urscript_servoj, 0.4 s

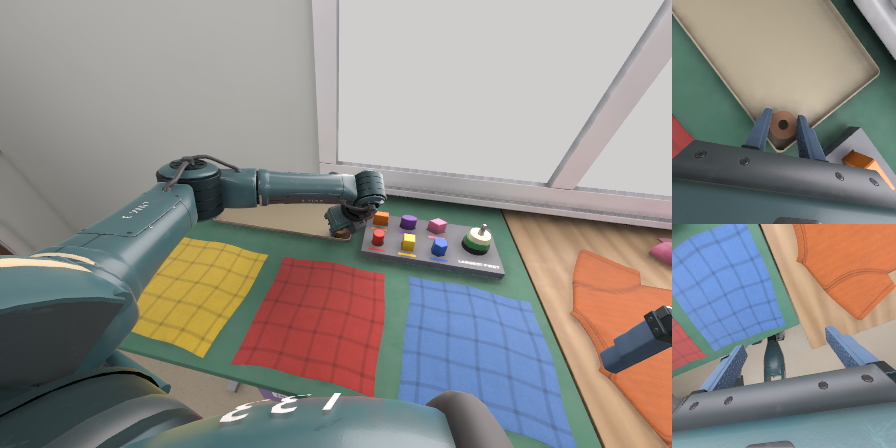R joints 106 69 -90 131 -76 98 -117, 328 -257 965, 0 0 -100, 0 -100 0, 110. L joints 77 32 -91 86 -129 92 110, 565 228 803, 30 40 -87, 80 -60 0, 34. Torso joints 318. Base. Head 24 41. Camera 106 34 1254, 69 31 -66, 41 -91 0
servoj([1.8425, 1.2054, -1.5621, 2.2823, -1.3246, 1.7048, -2.0478]) # right
rq_move(0) # right
servoj([1.3489, 0.5539, -1.5940, 1.4980, -2.2448, 1.5987, 1.9204]) # left
rq_move(177) # left
set_torso([0.318])
set_base([0.000, 0.000, 0.0000])
set_head([0.4215, 0.7197])

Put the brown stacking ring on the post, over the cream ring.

servoj([1.4226, 0.5497, -1.5602, 1.5487, -2.2051, 1.6464, 1.8384]) # left
rq_move(255) # left
set_base([0.000, 0.000, -0.0002])
